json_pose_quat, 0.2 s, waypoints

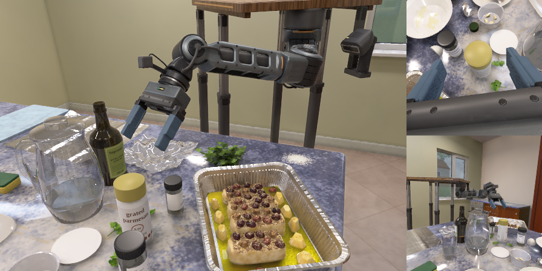R 832 -680 249, 46 -59 -67, -79 -62 1, 94. Camera 1432 -697 528, -88 22 -43, 25 97 -4
{"arm": {"position": [0.832, -0.680, 0.249], "rotation": [0.181, 0.821, -0.399, 0.367], "gripper": 0.094}}

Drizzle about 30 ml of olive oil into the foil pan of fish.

{"arm": {"position": [0.832, -0.680, 0.215], "rotation": [0.182, 0.818, -0.402, 0.368]}}
